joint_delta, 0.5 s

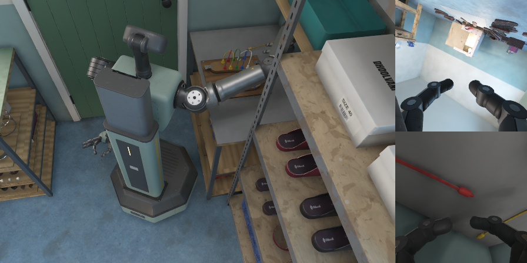R joints 120 53 -124 59 -66 19 12, 686 -545 833, 40 2 -92, 5 100 5, 22, tips 0 -20 129, 23 102 129, 0 19 131, -23 103 129. L joints 35 27 -136 67 -69 41 -126, -82 305 407, -99 -9 -7, 11 -95 -30, 21, tips 0 20 145, 23 -101 130, 0 -19 147, -23 -102 129. Torso joints 481. Base. Camera -757 -494 2089, 52 15 -84, 34 -94 4

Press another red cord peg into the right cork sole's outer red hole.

R448390360261496854079501t500500500i500500500m500500500r500500499 L501502501504500498502499t500500500i500498499m500501500r500500500 T499 B500500500
